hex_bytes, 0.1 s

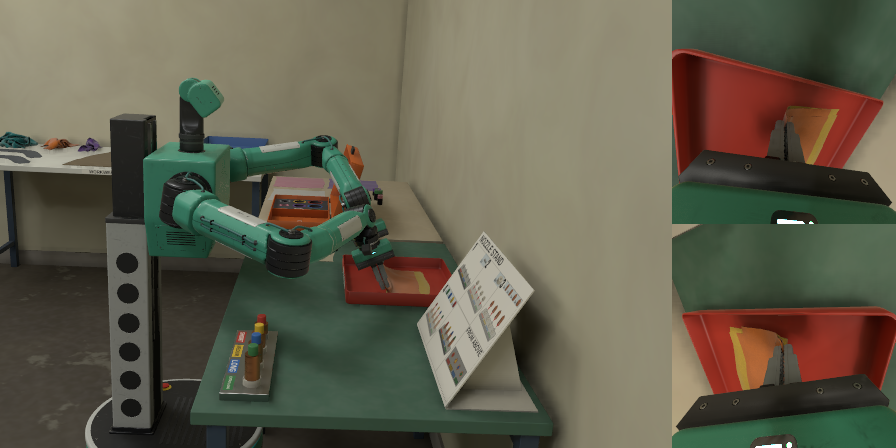R 171 667 1845, 40 92 0, -91 39 -12, 3. L 170 665 2060, 39 92 0, 91 -39 12, 2. Base. Camera 713, 1 26 97, 100 -5 0

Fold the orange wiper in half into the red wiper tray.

7FA83B81481180F7F5F378047C481C7F37FF804FFF800800800
